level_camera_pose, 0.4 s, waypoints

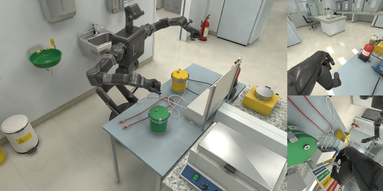R 119 837 1015, 87 42 -25, 7 40 92, 3, tips 17 34 106, 19 58 107, 6 46 62, -10 43 56, -22 42 51. L 484 826 1756, 24 85 -47, -89 0 -45, 15, tips 17 -26 107, 17 -68 107, 6 -43 74, -10 -40 66, -21 -39 59. Base. Camera 1126, 0 64 76, 100 0 0
R530709504587542475507540592003t500500500i500500500m500500500r500500500l500500500 L621706689524585453411500455015t500500500i500500500m500500500r500500500l500500500 B500500500

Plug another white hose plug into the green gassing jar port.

R526716498587535465531518593000t503511495i502489493 Lt499501500r500500499l500499500
